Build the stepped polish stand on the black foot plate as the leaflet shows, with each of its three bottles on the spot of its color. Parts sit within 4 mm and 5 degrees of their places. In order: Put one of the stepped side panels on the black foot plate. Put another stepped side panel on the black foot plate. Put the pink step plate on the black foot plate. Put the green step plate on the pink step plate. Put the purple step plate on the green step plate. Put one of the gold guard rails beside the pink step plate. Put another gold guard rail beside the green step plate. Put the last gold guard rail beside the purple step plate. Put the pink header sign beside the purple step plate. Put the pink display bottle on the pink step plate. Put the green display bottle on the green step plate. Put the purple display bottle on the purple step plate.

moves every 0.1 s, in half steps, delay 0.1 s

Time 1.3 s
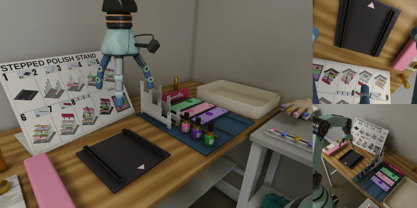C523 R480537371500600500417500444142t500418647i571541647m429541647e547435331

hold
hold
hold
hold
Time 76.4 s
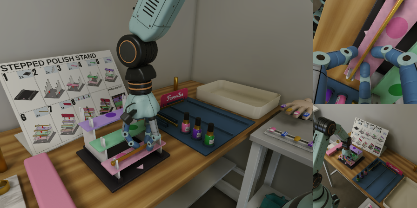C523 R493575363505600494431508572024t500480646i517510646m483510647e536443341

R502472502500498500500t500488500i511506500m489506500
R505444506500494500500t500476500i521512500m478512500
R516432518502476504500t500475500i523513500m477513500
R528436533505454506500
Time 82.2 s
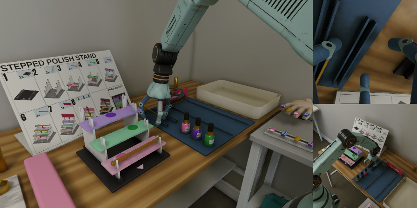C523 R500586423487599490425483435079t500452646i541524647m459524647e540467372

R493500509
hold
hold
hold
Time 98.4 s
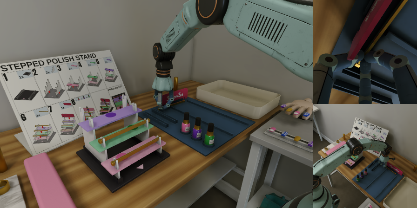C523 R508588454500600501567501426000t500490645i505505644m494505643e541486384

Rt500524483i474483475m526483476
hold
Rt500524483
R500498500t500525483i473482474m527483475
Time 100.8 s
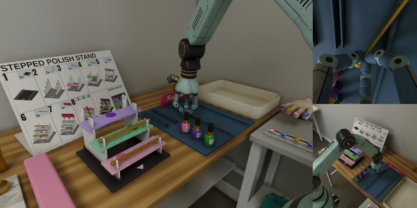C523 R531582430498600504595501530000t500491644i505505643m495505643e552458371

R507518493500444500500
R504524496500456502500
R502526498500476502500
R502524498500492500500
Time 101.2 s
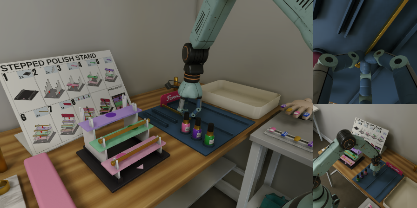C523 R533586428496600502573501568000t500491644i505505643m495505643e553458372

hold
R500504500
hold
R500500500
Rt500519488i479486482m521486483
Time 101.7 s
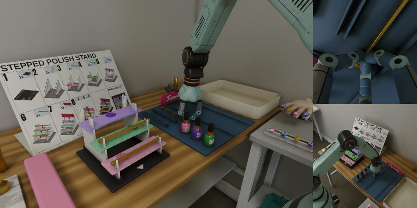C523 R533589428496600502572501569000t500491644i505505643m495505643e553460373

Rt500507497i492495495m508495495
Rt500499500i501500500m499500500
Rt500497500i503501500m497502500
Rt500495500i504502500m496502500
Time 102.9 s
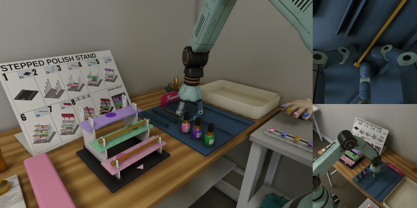C523 R533588428496600502573501569024t500476646i516509646m485509645e553460373

Rt500500501i505503502m495503502
hold
Rt500490505
R500498500t500497502i505503502m495503502
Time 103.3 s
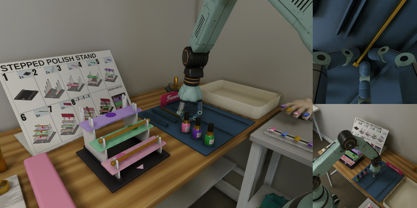C523 R533588428496600503573501569019t500481645i515509645m486508645e553460373

R494478505t500498502m496502502
R487456513t500499501m497502502
R470448536500502498500t500501500m499501501
R452458558498504496500t500501499
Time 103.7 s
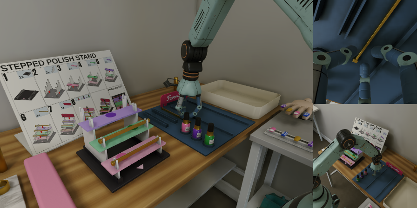C523 R531582430496600503573501569026t500478647i517510646m482511647e553458371

R441472569498506496500m501500499
R445484566498506496500
R457490551
R471494533500502498500
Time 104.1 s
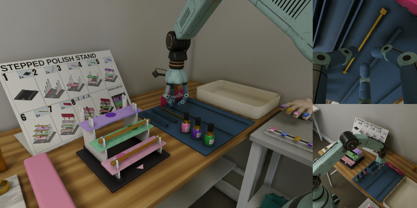C523 R519576444500600500575500566025t500479647i517510646m483510646e548466375

R484498518
R493500509
R498500502
hold
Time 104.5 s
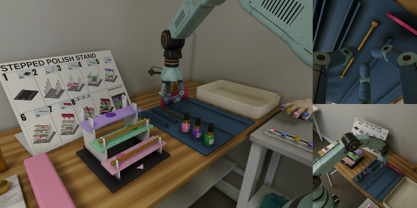C523 R516576448500600500576499565025t500479647i517510646m483511646e546470378

hold
R516516482
R530534464
R532544464
R525544473
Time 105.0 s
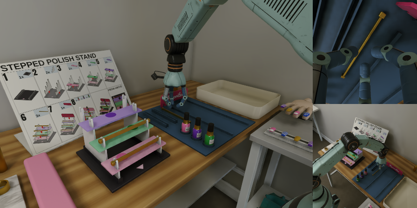C523 R520579444500600500576500565025t500479647i517510646m483511646e547468377

R514540484
R506530495
R500516500
hold
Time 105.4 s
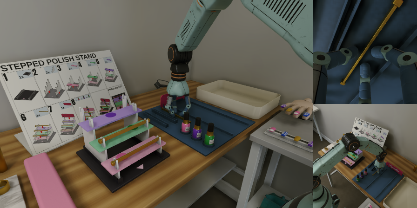C523 R523588440500600500576500565025t500479646i517510646m483511646e548469378

hold
R500502500t500504500i497498500m503497500
hold
R500500500t500505500i496498500m503498500
Rt500505500i496498500m504498500
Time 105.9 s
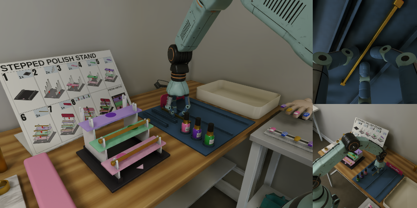C523 R523588440500600500576500565020t500481647i515509646m485508646e547470378

Rt500505500i496498500m504498500
Rt500505500i496497500m504498500
Rt500505499i496497500m504498500
Rt500508497i492495496m508495496
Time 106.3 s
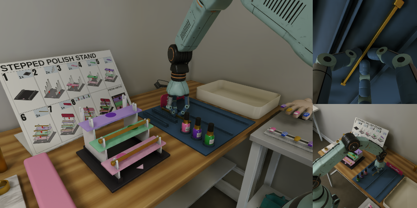C523 R523588440500600500576500565010t500486647i511507646m489506646e547470378

Rt500518490i479488486m521488486
Rt500522486i475485479m525485479
Rt500520488i480487484m520487484
Rt500518489
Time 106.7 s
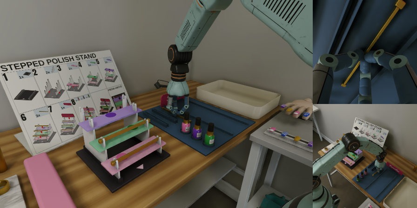C523 R523588440500600500576500565000t500490645i505505644m495505644e547470378

Rm519488485
Ri481488485
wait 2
R500472500
R498440498
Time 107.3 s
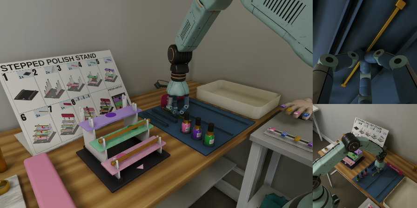C523 R523588440500600500576500565000t500490645i505505644m495505644e547470378

R495414492502494500500
R489404487500490500500
R479404476500482500500
R470410465500474500500
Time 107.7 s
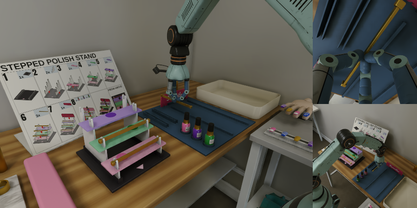C523 R521569438500600501572499569000t500490645i505505644m495505644e549460372

R461420452498466500500
R453430443498460500500
R446444433498452500500
R442458428500448500500
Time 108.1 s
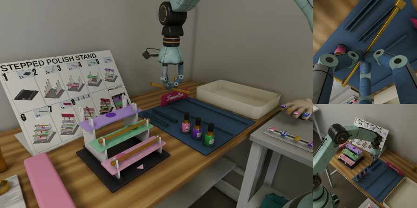C523 R512552427500600501551499586000t500490645i505505644m495505644e549449361

R437470422500446500500
R435478421498444500500
R435488421498444500500
R437496420498444500500
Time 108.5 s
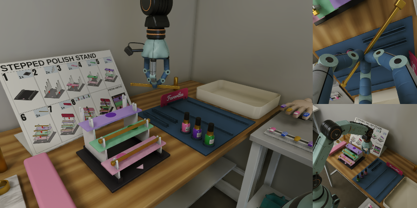C523 R500546412500600501517499599000t500490645i505505644m495505644e547443350

R437500418498442500500
R435504419500442500500
R435508421500444500500
R437512420498444500500
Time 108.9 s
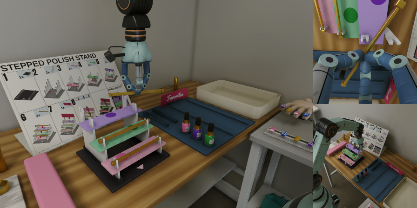C523 R484546392500600501469499595000t500490645i505505644m495505644e543441344

R439514424498446500500
R444514432498450500500
R458512448498462502500
R472510465500476502500
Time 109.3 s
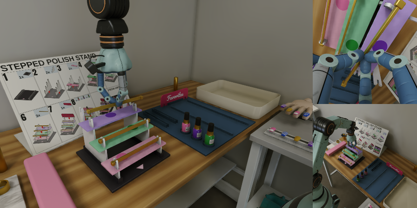C523 R472549377500600501435500576000t500490645i505505644m495505644e537442339

R486504483500488500500
R495502492
hold
R500500500
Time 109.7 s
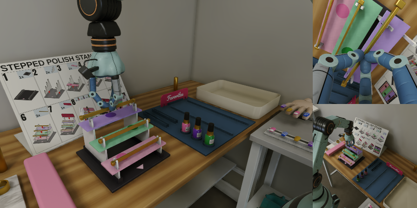C523 R469550373500600501429499570000t500490645i505505644m495505644e535443338

hold
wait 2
R502502516496500496500
R503504532493500495500
R503504532493500493500
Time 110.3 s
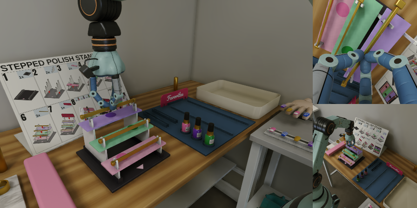C523 R469550375501600499429502570000t500490645i505505644m495505644e534444339

R504502522
R503506512
R500508504500500498500
R498512500
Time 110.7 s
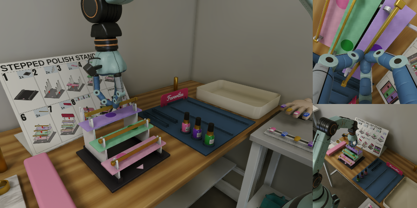C523 R470552380504600496429506570000t500490645i505505644m495505644e532447342

R498512500
R500512500
R502514500
R502514500
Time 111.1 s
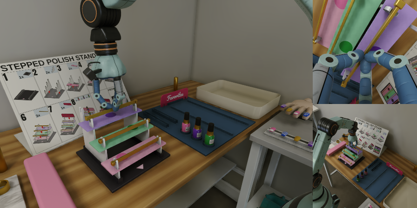C523 R470554380505600496429506570000t500490645i505505644m495505644e531448343

R500512500
R500508500
hold
hold
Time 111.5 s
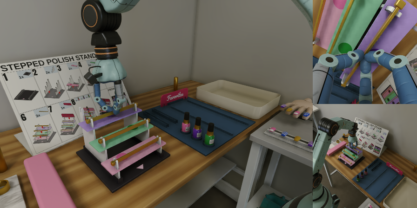C523 R470556380505600496429506570000t500490645i505505644m495505644e530449343

hold
Rt500509495i490493493m510493493
Rt500501500i499500500m501500500
Rt500498500i502501500m498501500
Rt500496500i503502500m497502500
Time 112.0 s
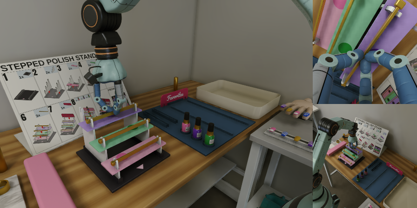C523 R470556380505600496429506570001t500489646i506505644m494505644e530449344

Rt500492499i507503500m493503500
Rt500491500i508503501m492503501
Rt500494501i508503502m492503502
Ri506502502
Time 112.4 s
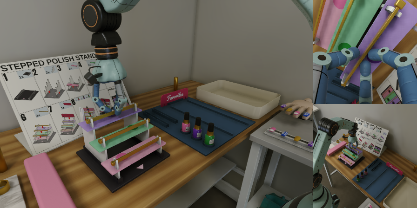C523 R470556380505600496429506570018t500481646i513508645m487508645e530449343

Rm497501501
hold
hold
R502472504t500498500i503502500m497502501
R508446515
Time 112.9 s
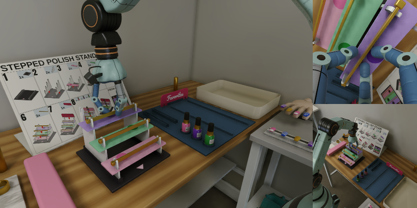C523 R470556380505600496429506570024t500479647i517510646m483510646e530449343

R521446544502502500500t500498500
R536462572504502498500
R544482588506502497500m499500500
R544496592506502497500
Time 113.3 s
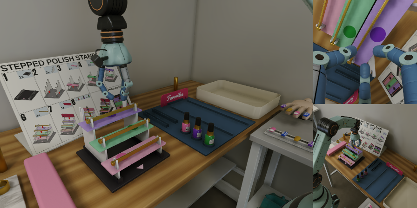C523 R475546389505600498430506571029t500477647i520512646m481511647e535446345

R546506593506502497500
R547512595506502497500
R544516592506500497500
R546520591506500495500
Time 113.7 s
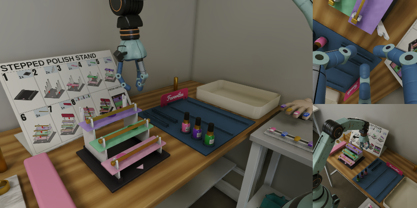C523 R485547409507600501431504572030t500477647i520512646m480511647e537450352

R546520591506502497500
R544522592508502497500
R544524592508502497500
R544524592506502497500
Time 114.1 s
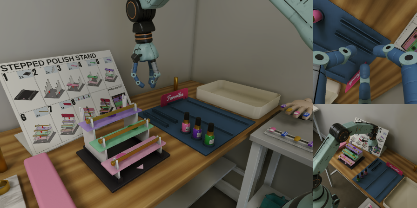C523 R495551429509599505432503573030t500477647i520512646m480511647e538457362

R546524591506502497500
R546526590506502497500
R544530590508500497500
R544532590508500497500
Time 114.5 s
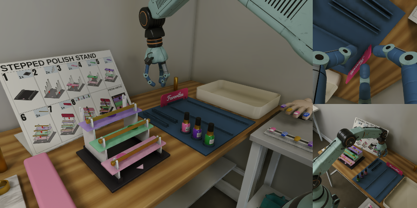C523 R505556449512599508433502574030t500477647i520512646m480511647e540468373

R541534584506502497500
R536536574506502497500
R526534553
R516530532
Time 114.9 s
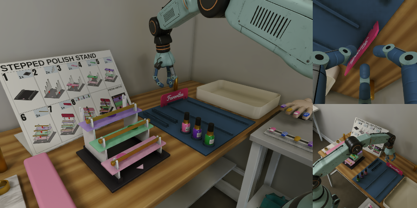C523 R514563467514598511434501575030t500477647i520512646m480511647e542484383

R508518515
R500506504502500500500
hold
hold
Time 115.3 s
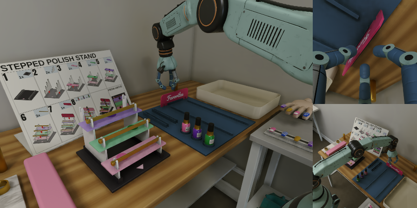C523 R516568471514598512434500575030t500477647i520512646m480511647e543490386

hold
hold
R518510516
R536522530
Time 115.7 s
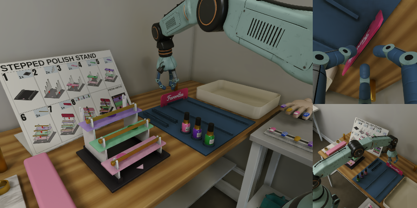C523 R516568472514598513434500575030t500477647i520512646m480511647e542490386

R538534532
R529538525
R518536514
R509528507
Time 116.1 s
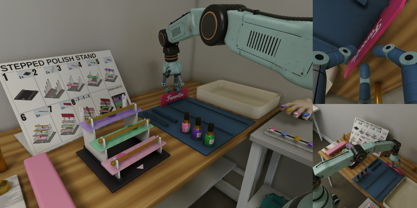C523 R523575477514598512434500575030t500477647i520512646m480511647e546499390

R502516504
hold
hold
hold
Rt500505500i496497500m505497500
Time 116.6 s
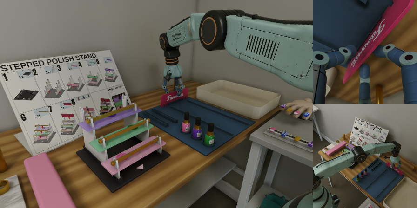C523 R524578478514598513434500575030t500477647i520512646m480511647e546502390

hold
Rt500505500m505497500
Rt500505500i496498500m505497500
Rt500505500i496498500m505497500
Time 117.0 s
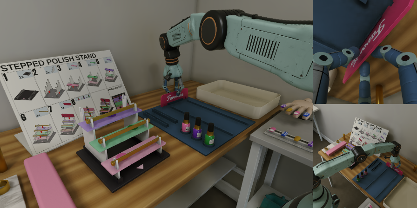C523 R524578478514598513434500575020t500482647i516509647m485509647e546502390

Rt500505500i496498500m505497500
Rt500505500i496498500m504498500
Ri496498500
Rt500505498i494496497m508496496
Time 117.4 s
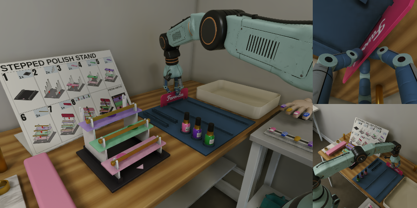C523 R524578478514598513434500575009t500488647i512507647m490506647e546502390

Rt500514491i483490488m519488486
Rt500519487i478487482m524485480
Rt500516490i485490489m516488488
Rt500517490i485489489m517487487
